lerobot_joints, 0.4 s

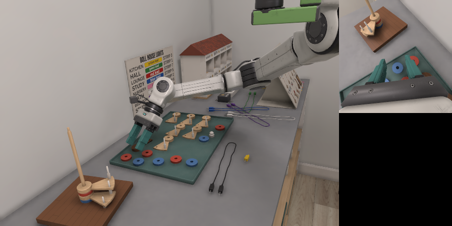R joints 52 61 -91 79 -83 53 -56, 889 92 87, 23 66 -72, 94 -33 0, 52. Torso joints 405. Base. Camera 351 672 509, 51 -77 -38, -85 -51 -10
{"j1.pos": 51.8, "j2.pos": 61.0, "j3.pos": -91.3, "j4.pos": 79.0, "j5.pos": -83.3, "j6.pos": 53.3, "j7.pos": -55.5, "grip.pos": 55, "t1.pos": 405.4, "forward.pos": 0.0, "left.pos": 0.0, "turn_left.pos": 0.0}

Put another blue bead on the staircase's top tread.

{"j1.pos": 51.3, "j2.pos": 57.6, "j3.pos": -92.3, "j4.pos": 75.0, "j5.pos": -83.5, "j6.pos": 51.7, "j7.pos": -60.2, "grip.pos": 55, "t1.pos": 405.4, "forward.pos": 0.2, "left.pos": -0.2, "turn_left.pos": 0.0}
